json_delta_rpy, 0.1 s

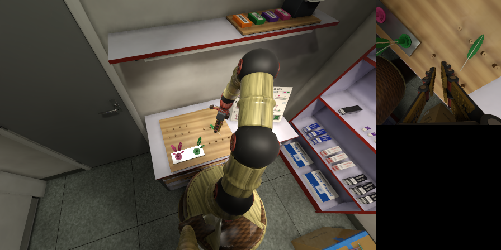R 440 -207 146, -20 21 -96, 64 -71 -29, 13. Camera 42 164 1036, 49 -18 -85, -35 -94 0

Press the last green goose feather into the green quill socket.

{"arm": {"position": {"x": 5.4, "y": -13.3, "z": -18.0}, "rotation": {"roll": -3.0, "pitch": -2.1, "yaw": -5.7}}}
